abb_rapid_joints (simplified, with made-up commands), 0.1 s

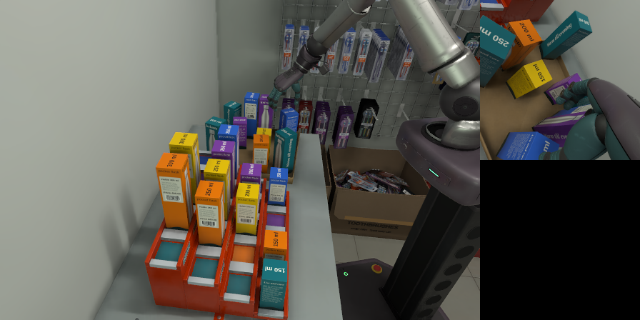R joints 45 45 -27 93 69 50 -123, 361 -437 191, -7 -15 -99, 99 13 -9, 71, tips 15 3 124, 24 90 125, 6 90 125, -10 40 66, -21 39 60. Torso joints 798. Base. Camera 731 596 721, -16 -80 -59, -98 18 1
MoveAbsJ [45.3,44.9,-27.2,93.2,69.0,50.2,-122.6], v10, fine, tool0;
g_MoveTo 71.4;
Set_thumb [15.2,3.3,124.5];
Set_index [23.6,89.7,125.4];
Set_middle [6.4,89.6,125.4];
Set_ring [-9.6,39.8,66.3];
Set_little [-21.5,38.9,59.7];
Set_torso [798.4];
Set_base [0.0,0.0,0.0];

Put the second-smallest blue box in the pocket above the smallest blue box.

MoveAbsJ [50.5,49.3,-26.7,89.2,68.5,53.0,-127.2], v300, fine, tool0;
g_MoveTo 71.8;
Set_thumb [15.2,3.1,124.5];
Set_index [23.6,89.9,125.4];
Set_middle [6.4,89.7,125.4];
Set_ring [-9.7,39.8,66.4];
Set_little [-21.3,38.9,59.8];
